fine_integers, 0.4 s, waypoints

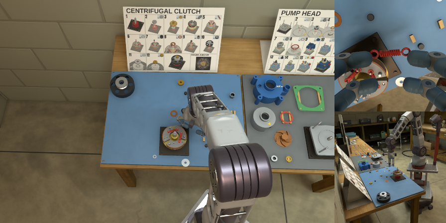R 584 -261 114, -1 0 -100, -98 -19 1, 38, tips 18 -27 130, 18 27 131, -18 23 129, -18 -23 129. Base. Camera 400 123 1199, 26 -31 -92, -77 -64 0
58379,-26117,11421,24205,-19936,-42,3846,1844,-2737,13046,1842,2710,13053,-1842,2312,12918,-1842,-2319,12924,0,0,0

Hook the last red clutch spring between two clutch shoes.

61946,-17378,13048,21375,-23071,-65,2361,1844,-2506,12974,1842,2209,12853,-1842,2286,12907,-1842,-2294,12913,1,-1,0
